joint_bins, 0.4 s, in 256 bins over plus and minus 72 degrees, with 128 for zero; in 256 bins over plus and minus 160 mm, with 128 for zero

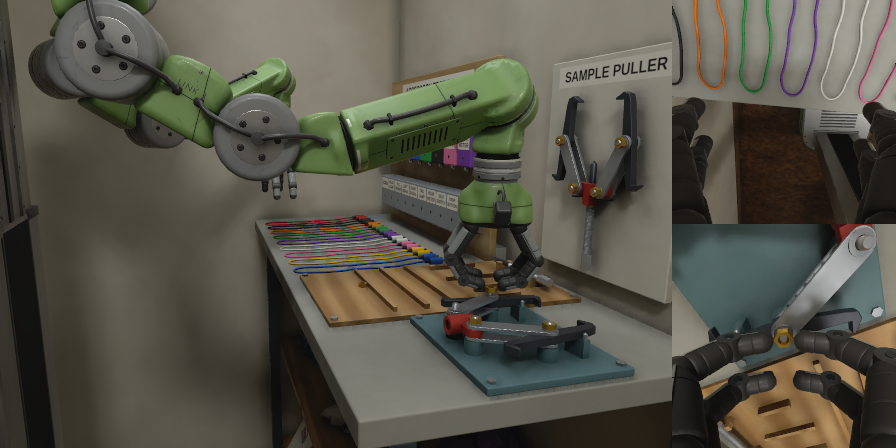R joints 8 8 38 58 136 131 -28, 560 -250 44, 3 6 -100, -89 45 0, 15, tips 18 -16 130, 18 16 131, -18 15 131, -18 -15 131. L joints 27 -32 79 69 65 -154 129, 393 355 119, 0 0 -100, 0 -100 0, 126, tips 18 74 147, 18 -74 147, -18 -74 147, -18 74 147. Torso joints 788. Base. Camera 153 -828 259, 30 94 -18, 95 -31 -1

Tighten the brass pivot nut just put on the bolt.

128 122 143 114 125 131 36 31 128 128 128 128 128 128 128 128 128 128 128 128 128 128 128 128 128 128 128 255 128 128 128 128 128 128 128 128 128 128 128 128 128 128 128 128
